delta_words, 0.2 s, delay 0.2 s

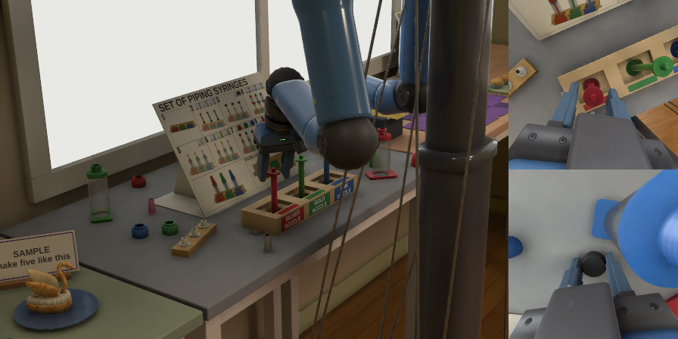R 202 678 2077, 6 99 16, 93 0 -36, 38. L 24 574 1642, -12 94 32, 94 1 33, 44. Base. Camera 1554, -1 33 95, 100 3 0

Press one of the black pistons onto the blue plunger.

R up 10 tipaway 0 close 38 L right 1 up 10 away 1 open 2 B500500500
